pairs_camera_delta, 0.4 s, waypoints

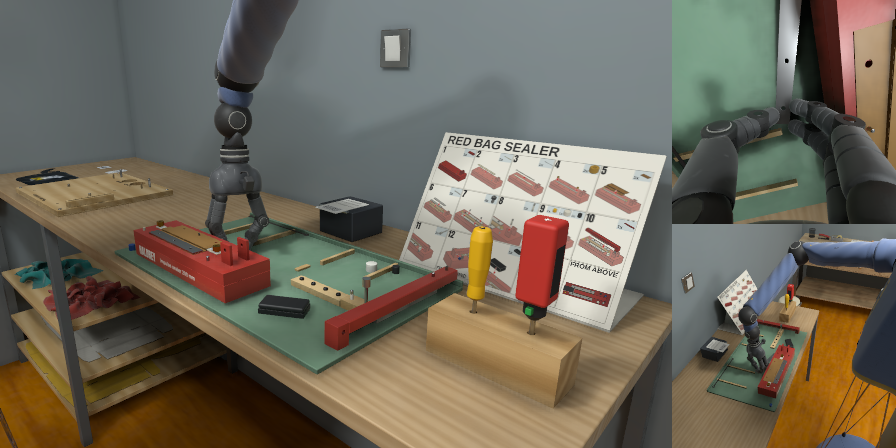R -212 43 1091, 0 97 23, -89 10 -45, 12, tips 0 -18 177, 15 16 178, -15 17 178. Camera 406, 0 -95 -30

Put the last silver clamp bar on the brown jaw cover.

position x=+0 y=+4 z=+1 rotation rx=+0.1 ry=+0.0 rz=-0.1 thumb thumb_x=+0 thumb_y=+0 thumb_z=+0 index index_x=+0 index_y=+0 index_z=+0 middle middle_x=+0 middle_y=+0 middle_z=+0
